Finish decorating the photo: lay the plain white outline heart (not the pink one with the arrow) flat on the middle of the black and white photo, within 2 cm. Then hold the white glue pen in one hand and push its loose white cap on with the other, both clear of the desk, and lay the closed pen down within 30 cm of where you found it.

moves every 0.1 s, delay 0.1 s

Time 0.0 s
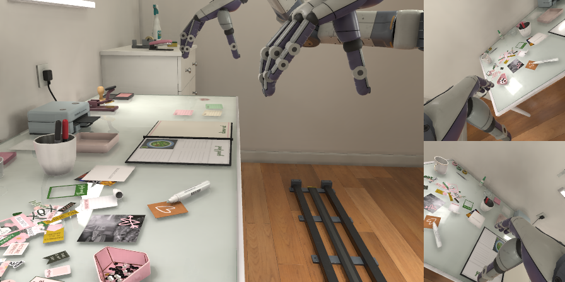C517 R498515479500600500400500505096t515488623i521606624m504606625r487607622l472604602e566500540 L532517372500600500600500495096t515512623i521394624m504394625r487393622l472396602e585504301

hold
B500500506
B500500521
B500500538
B500500548
B500500544
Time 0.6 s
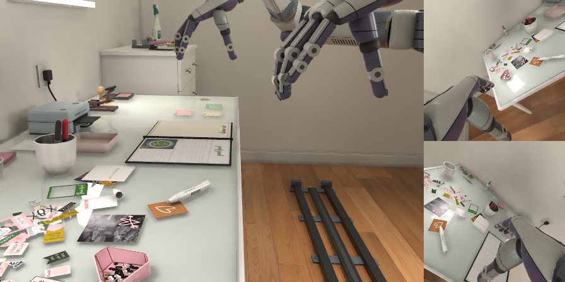C517 R495515468500600500400500498096t515488623i521606624m504606625r487607622l472604602e561500536 L536517365500600500600500502096t515512623i521394624m504394625r487393622l472396602e592504298

B500500528
hold
hold
hold
hold
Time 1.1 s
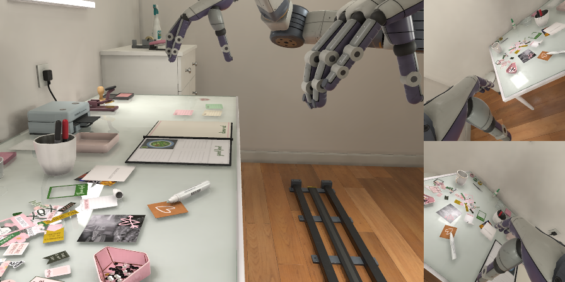C517 R493515458500600500400500492096t515488623i521606624m504606625r487607622l472604602e552500528 L541517357500600500600500509096t515512623i521394624m504394625r487393622l472396602e604504294

hold
hold
hold
hold
Lm500501500
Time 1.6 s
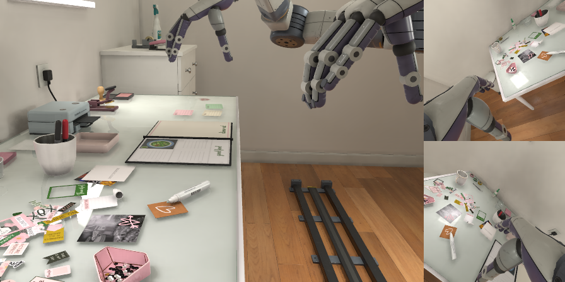C517 R493515458500600500400500492096t515488623i521606624m504606625r487607622l472604602e552500528 L541517357500600500600500509096t515512623i521394624m504394625r487393622l472396602e604504294

Li498500500m500515500r500508501l500501501
Li496500500m500547485r500538496l502520507
Li495500500m501555465r502563471l505552498
Lm502541453r502553450l507562471
Li498500500m502517465r502526452l505541452
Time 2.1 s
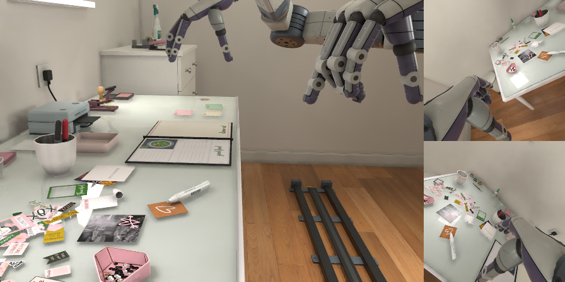C517 R493515458500600500400500492096t515488623i521606624m504606625r487607622l472604602e552500528 L541517357500600500600500509076t515512623i517395624m505447601r488448605l475435607e604504294

Lr501504473
Lm501501495l500500483
hold
Lm500500499r500500499l501500498
Ri501500500r500492501l500499501
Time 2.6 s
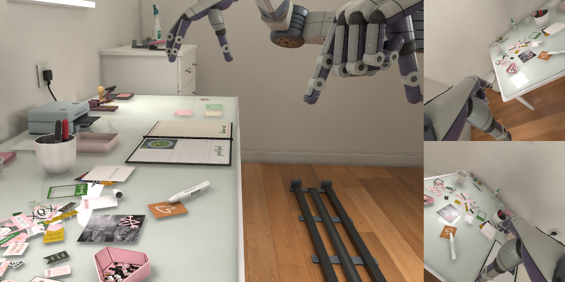C517 R493515458500600500400500492096t515488623i521606624m504606625r487607622l472604602e552500528 L541517357500600500600500509072t515512623i515394624m507456575r490460567l478462561e604504294

Ri502500500m501500500r500462496l502480507 Ll500499499
Rm502500500r502437471l505448498
Ri502500500m502500500r502447450l507438471
Rr502474452l505459452
Rr501496473l502487464
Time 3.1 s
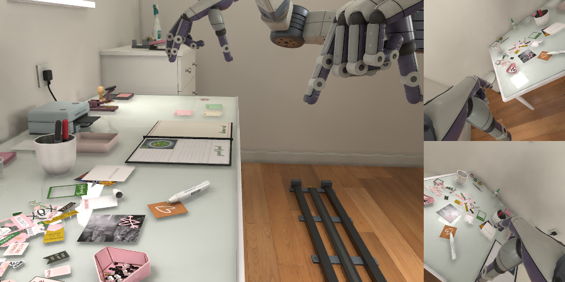C517 R493515458500600500400500492096t515488623i524605624m506606625r489541583l478542588e552500528 L541517357500600500600500509072t515512623i515394624m506456574r490460566l478461560e604504294

Rl500500483
hold
Rr500500499l500501497
R500501499498500499500
R500503496495501498500
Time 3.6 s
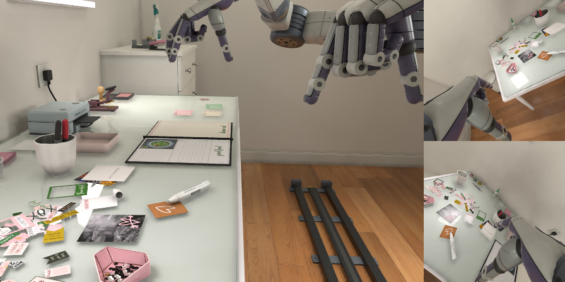C517 R493515457500600500400500492096t515488623i524605624m506606625r490540567l478539560e552500528 L541517357500600500600500509072t515512623i515394624m506456574r490460566l478461560e604504294

R501505493492502496500e501503503
R501507491488503494500e501502502
R501508488484504491500e501504502
R501508486481505489500e502507503
R502506483477506487500e502508503
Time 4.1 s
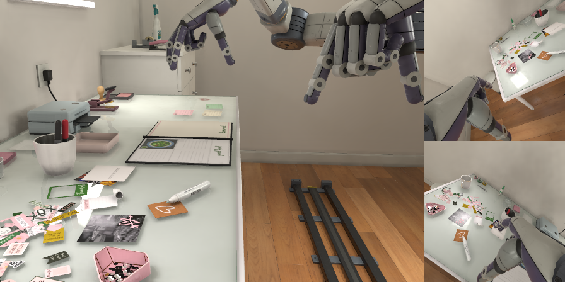C517 R494518452510598481401509495096t515488623i524605624m506606625r490540566l478539560e552501529 L541517357500600500600500509072t515512623i515394624m506456574r490460566l478461560e604505294

R501504482473508485500e504508506
R501502481470511483500e504509506
R499496481468513480500e504511505
R497491481464515477500e504512505
R493484483462516475500e506512507
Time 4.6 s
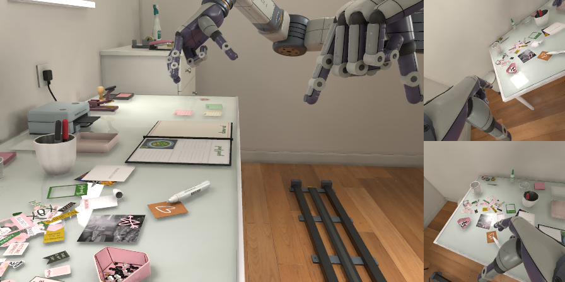C517 R495517441528570434407537501096t515488623i524605624m506606625r490540566l478539560e554506531 L541517357500600500600500509072t515512623i515394624m506456574r490460566l478461560e604504294

R489479486459517473500e506513507
R486471489457518470500e506514506
R482466493455518469500e506516505
R480461497454517468500e505516503
R478459501453515468500e504516501
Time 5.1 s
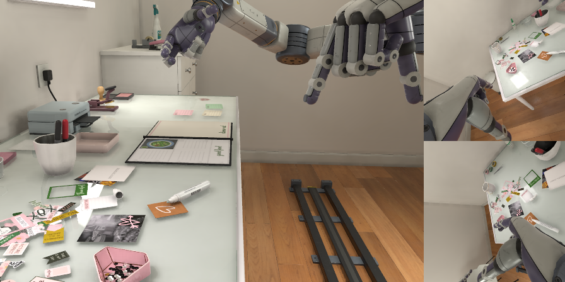C517 R488501434519495402434574484096t515488623i524605624m506606625r490540566l478539560e557512534 L541517357500600500600500509072t515512623i515394624m506456574r490460566l478461560e604504294

R476458505451514467500e503517499
R474461509451513467500e502519496
R473468512452512466500e501519494
R473479514454512465500e501521492
R473492516456511462500e501521491
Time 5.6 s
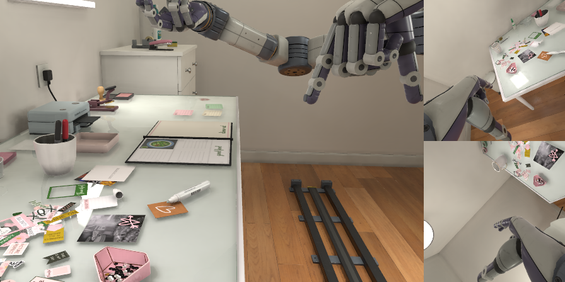C517 R473479439473426439469567433096t515488623i524605624m506606625r490540566l478539560e558520533 L541517357500600500600500509072t515512623i515394624m506456574r490460566l478461560e604504294

R473508516458511460500e501522490
R472523517461511457500e501521489
R473541515464510453500
R475552517465509451500
R479565517466510448500e501516490
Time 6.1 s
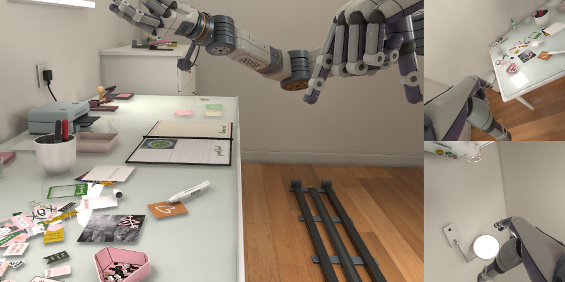C517 R457490450414449498488524404096t515488623i524605624m506606625r490540566l478539560e558530528 L541517357500600500600500509072t515512623i515394624m506456574r490460566l478461560e604504294

R485570518467511447500
R492573518467512446500
R498570520466514448500
R504566521466517449500e499505494
R510560519467519450500e498501495
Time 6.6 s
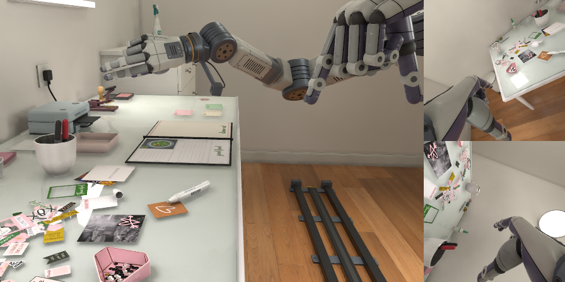C517 R451528460411542521470483406096t515488623i524605624m506606625r490540566l478539560e559536524 L541517357500600500600500509072t515512623i515394624m506456574r490460566l478461560e604504294

R514549517471520455500e497498497
R516539514474520460500e497498497
R517531512477519464500e497497498
R516522509480517469500e498497498
R515517507483515473500e498498498
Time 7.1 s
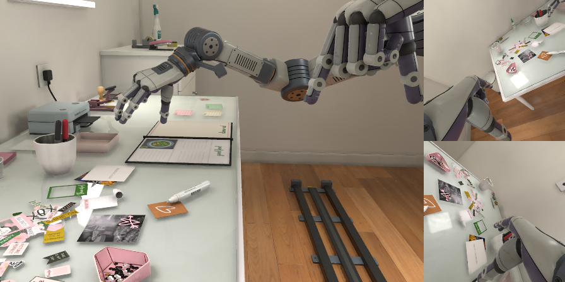C517 R461552467469595507428481434096t515488623i524605624m506606625r490540566l478539560e558536523 L541517357500600500600500509072t515512623i515394624m506456574r490460566l478461560e604504294

R514512505486513477500e498499498
R512509504489511481500e498498499
R509506503492509485500
R507504502494507489500
R504502501496504493500
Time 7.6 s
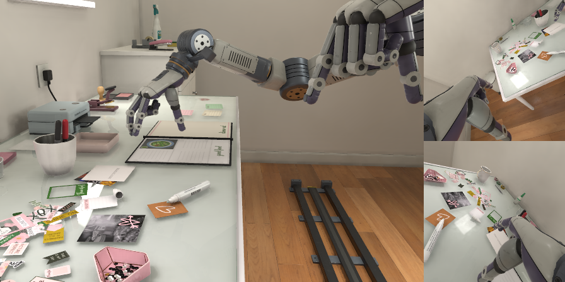C517 R468557469502599489412497452096t515488623i524605624m506606625r490540566l478539560e557535522 L541517357500600500600500509072t515512623i515394624m506456574r490460566l478461560e604504294

hold
hold
R500500501t500501500i500499500m500499500 L499501501t500499500i500501500
R500500501500501500500t500512501i500485501m500488500 L493506507500501500500t500488501i500511501
L485512516500503500500t500488501i500512501
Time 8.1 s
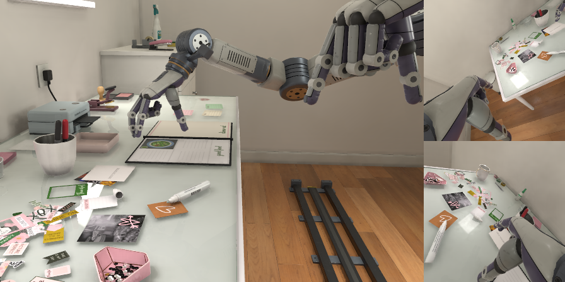C517 R469558469507599487411500454096t515489623i524604625m506605625r490540566l478539560e557535522 L541517357500600500600500509070t515511623i515396624m506456574r490460566l478461560e604504294

R500500501t500514501i500487500m500488500 L476519526500505500500t500487499i500515495
Rt500511500i500489500m500488500 L469525533500507500500t500489493i500514487
Rt500512500i500488500m500488500 L466528536500508500500t500487486i500514484
Rt500513500i500488500m500488500 L465529538500508500500t501489484i501511488
Rt500512500i500488500m500488500 L465529537500507501500t501488489i501510495
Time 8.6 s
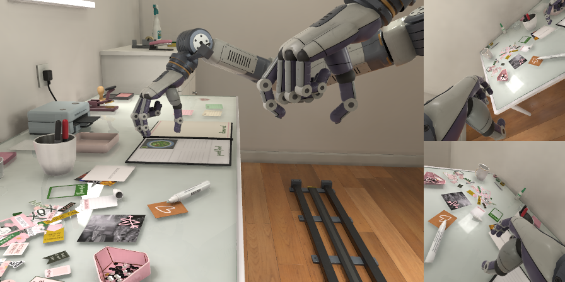C517 R469558469507599487411500455058t515510624i524581625m506584625r490540566l478539560e557535522 L527528371501600500600499498035t516488614i516422610m506456574r490460566l478461560e590510302

Rt500510500i500495500m500488500 L465530538500507501500t501488495i501509499
Rt500503500i500496500m500495500 L465530538500508501500i501505500
Rt500502500i500498500m500496500 L465529538500508501500t500498500i500504500e474513529
Rt500499500i500499500m500499500 L464529538500508501500t500501500e475512531
Rt500508499i499496499m500495499r500500499l501500499 L464529538500507501500t500501500i500502500e476512533
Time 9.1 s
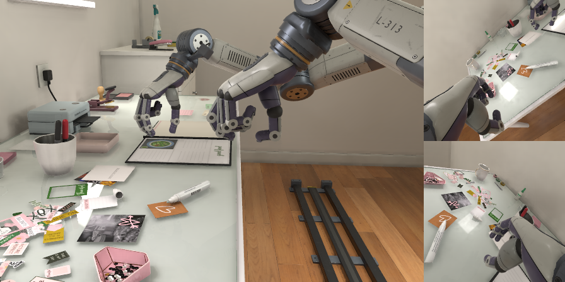C517 R469558469506599487411500455037t515520625i524571625m506572625r490540566l478539560e557535522 L510543390501600500599499485017t517476607i517432608m506456574r490460566l478461560e575518316

Rt500503500i500499500m500499500l501500500 L464529538501507501500t500497500e478512534
Rt500509498i499495499m500496498r500500499l501500499 L464529538501508501500t500499499
Rt500499500i500502500m500502500r500500501l500499500 L464529537500508501500t501496498i501505498m500500499r500500499l501500499
Ri500502500 L465529537500507501500t501498500i500501500m499500500r500500499l501500500
L466530536500507501500t501496499i501504498m500500499r500500499l500500499
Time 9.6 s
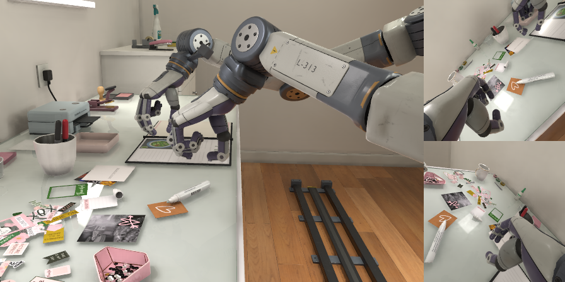C517 R469558469506599487411500455028t515526624i523569625m506569624r490540566l479539559e557535522 L492557409501600499596499472013t517474606i518435607m506456574r490460566l479461559e564524333

L468530533501507501500t500499501i500498501m500500501r500500501l500500501
Rl500501500 L475530525501506501500
L485530516
L493528507500501501500
Rr500500499 L497524503l500500499
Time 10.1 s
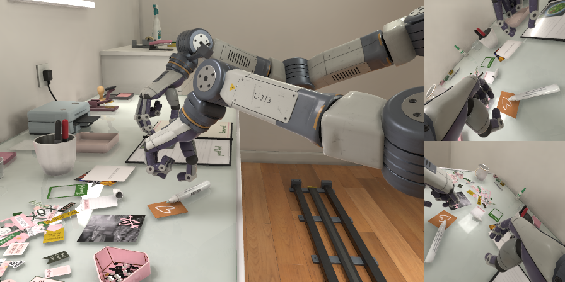C517 R469558469507599487411500455033t515523624i523571625m506571625r490540567l478539560e557535522 L480572422501600500593499464012t517472607i518434608m506456575r490460567l479461560e558529351

L498515500
hold
hold
hold
L500507500500501500500
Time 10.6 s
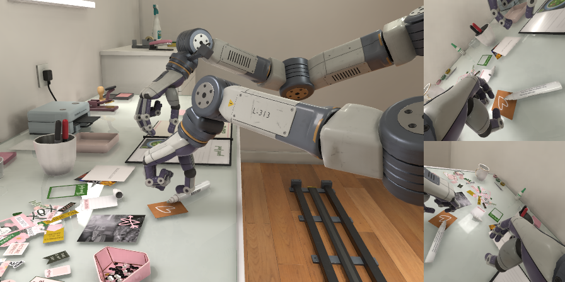C517 R469558469506599487411500455033t515523624i523571625m506571625r490540566l478539560e557535522 L479577422500600500593500464012t517472607i518434608m506456575r490460567l478461559e559532353

L500513500
L500518500500502500500e502504500
L499517500
L500516500
L500514501
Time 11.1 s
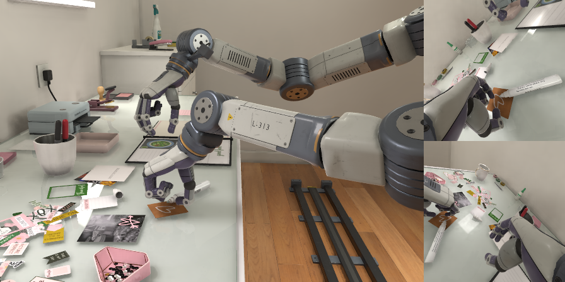C517 R469558469506599487411500455033t515523624i523571625m506571625r490540566l478539560e557535522 L479584422500600500592500462012t517472607i518434608m506456575r490460567l478461559e559533353

L500510500
L500507500
hold
hold
Li499499500
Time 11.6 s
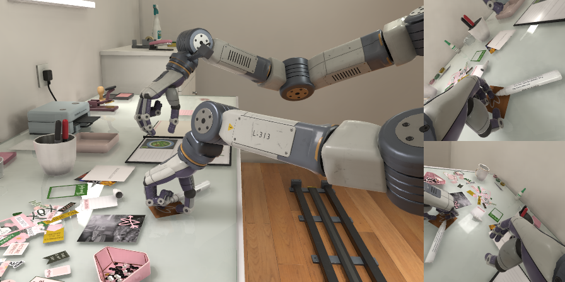C517 R470558469506599487411500455033t515523624i523571625m506571625r490540566l478539560e557535522 L479588422500600500592500462012t517472607i518434608m506456575r490460567l478461559e560535354

hold
Lt500501500
L501501499
L503501498500501500500
L504501497
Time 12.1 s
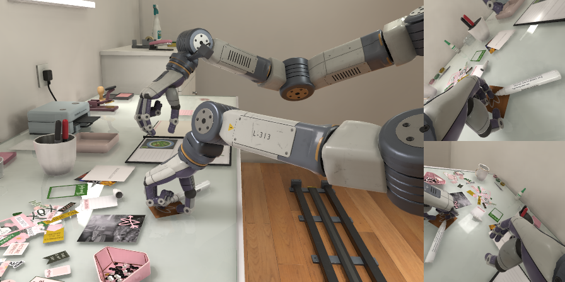C517 R469558469506599486411500455033t515523624i523571625m506571625r490540566l478539560e557535522 L479588422500600500592500462013t517473606i517433607m506456575r490460567l478461559e560536354

R500500500501500500500 L505501497i499500501
L505501498
L505501498
L506501498i500500501
L506501497
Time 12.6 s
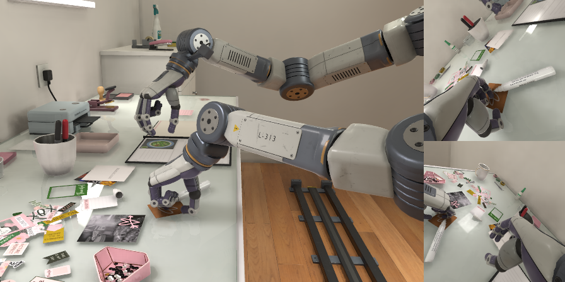C517 R469558469506599487411500455033t515523624i523571625m506571625r490540566l478539560e557535522 L482588421499600500592501461014t517473606i517433608m506456575r490460567l478461559e561536351

L506501497
L505502497i500501500
L505502498
L505502498
L506501497
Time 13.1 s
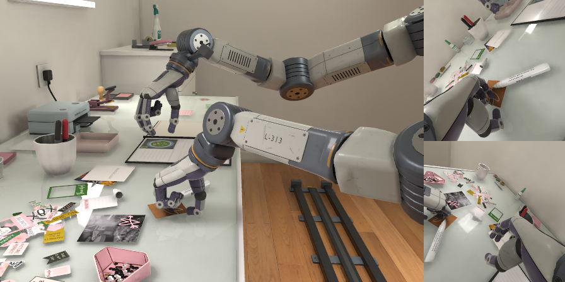C517 R469558469506599487411500455033t515523624i523571625m506571625r490540566l478539560e557535522 L484588420499600500592501461014t517473607i517433608m506456575r490460567l478461559e562537348

L506501497
L504501498
hold
hold
L502501497500501499500
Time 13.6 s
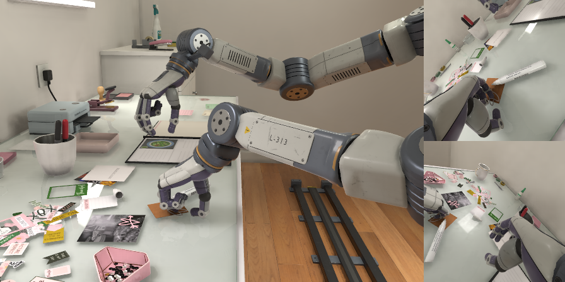C517 R470558469506599487411500455033t515523624i523571625m506571625r490540566l478539560e557535522 L486588419500600500592500461013t517473607i517434608m506456575r490460567l478461559e563537347

L504501493500503500500
L505501491500504500500
L505502491500504500500
L506502491500505500500
L507501491500505500500
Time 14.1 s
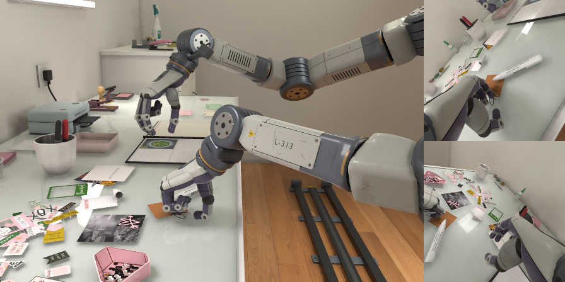C517 R470558469506599487411500455033t515523624i523571625m506571625r490540566l478539560e557535522 L488588416500600500590501456013t517473607i517434608m506456575r490460567l478461559e565537343

L511501489500506499500
L514501488500507499500
L516501485500509500500
L518501484500510500500
L519501484500510500500
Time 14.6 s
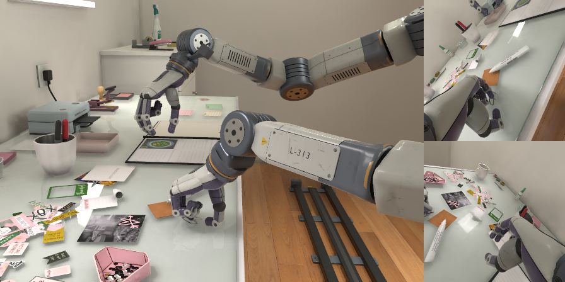C517 R469558469506599487411500455033t515523624i523571625m506571625r490540566l478539560e557535522 L494588410499600500584501445013t517473607i517434608m506456575r490460567l478461559e569537335

L519501484500510499500e511494478
L518501484500510499500
L518501484500509499500
L517501486500508500500
L516501486500506500500
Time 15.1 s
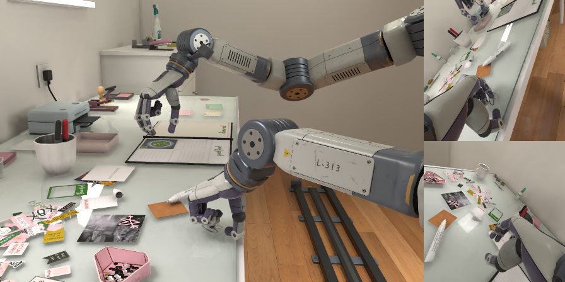C517 R469558469506599487411500455033t515523624i523571625m506571625r490540566l478539560e557535522 L504588402500600500574500432013t517473607i517434608m506456575r490460567l478461559e575535324

L515501488
L514501489i499500501
L513501490
L511501490
L507502494
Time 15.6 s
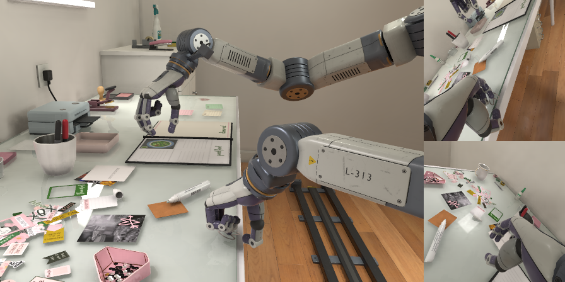C517 R470558469506599487411500455033t515523624i523571625m506571625r490540566l478539560e557535522 L511588397499600500571501430014t517473607i517433608m506456575r490460567l478461559e581534317

L503502497
hold
hold
hold
L499498501500498500500t500503500i499496500
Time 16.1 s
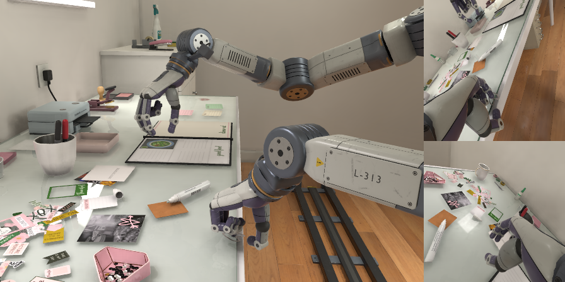C517 R470558469506599487411500455033t515523624i523571625m506571625r490540566l478539560e557535522 L512588396500600500571501430014t517473607i517433608m506456575r490460567l478461559e582534316

L499494501500493500500i499495500
L498493502500483500500
L499496502499473501500i500499500
L500499502499467501500i500501500
L500499502500466502500
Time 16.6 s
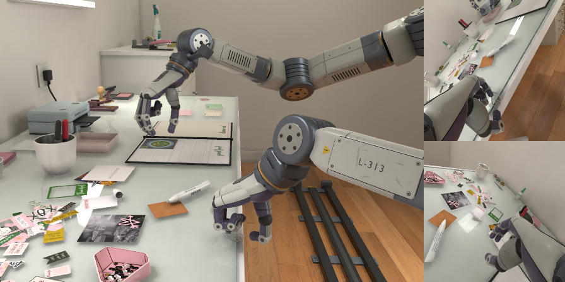C517 R469558469506599487411500455033t515523624i523571625m506571625r490540566l478539560e557535522 L512586396499600500587501451019t517476607i517429608m506456575r490460567l478461559e582536317

L499499502500466502500
L499499502499466502500e491514521
L499499502499466501500
L499499502499466501500
L500500502499466501500
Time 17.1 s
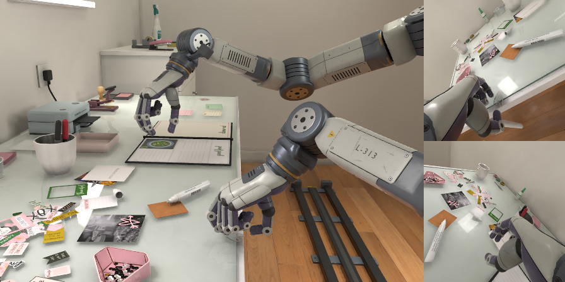C517 R469558469506599487411500455033t515523624i523571625m506571625r490540566l478539560e557535522 L512585397497600499600503507018t517476607i517430608m506456575r490460567l478461559e580544325

L500500502499466501500
L499500502499466501500e486510534
L499500502499466501500
L499499502499466501500
L500500503499468501500e486500532
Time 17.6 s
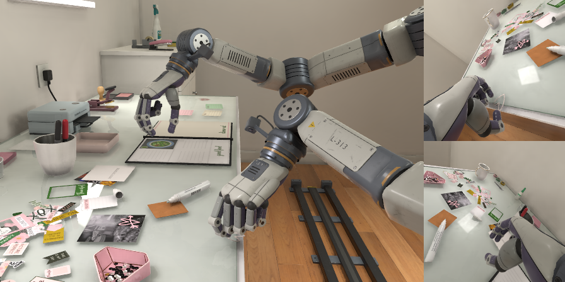C517 R469558469506599487411500455033t515523624i523571625m506571625r490540566l478539560e557535522 L511585398496600497579505561018t517476607i517430608m506456575r490460567l478461559e574550341

L500500503499472501500e472471517
L499500501499476501500e466451506
L498498499499478500500e468448506
L500499499500485500500e481467507
L500499500500493500500
